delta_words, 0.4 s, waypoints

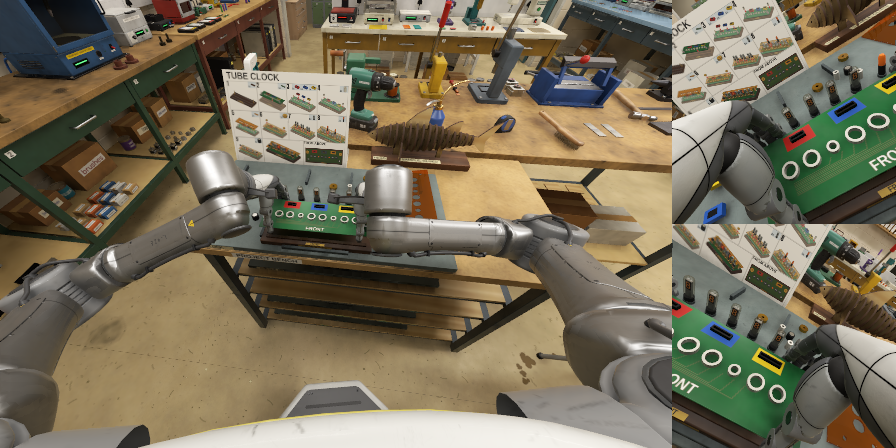R 58 463 405, -12 99 2, 12 -1 99, 95, tips 10 -5 134, 25 107 136, 6 105 136, -11 106 131. L -153 462 429, 12 99 0, -11 1 -99, 95, tips 10 4 134, 25 -107 136, 7 -106 136, -11 -107 131. Base. Head -4 50. Camera 554, 0 77 64, 100 0 0

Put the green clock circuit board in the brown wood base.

R left 1 down 2 away 1 tipaway 0 close 15t497520502i499490502m500495500r500495501 L left 1 down 2 tipaway 0 close 15t498479502i499511502m500506501r500505501 B500500500
